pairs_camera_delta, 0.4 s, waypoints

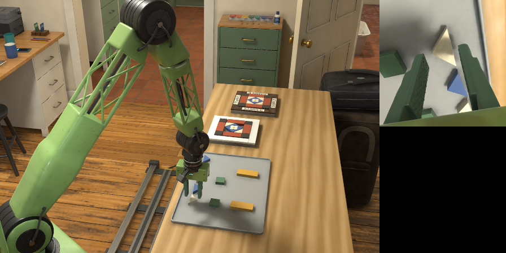R 13 254 1661, 1 87 49, -96 -12 24, 39. Base. Camera 1886, -1 -87 -49

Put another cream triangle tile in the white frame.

position x=+1 y=+15 z=+7 | base forward=+0 left=+0 turn_left=+0.0
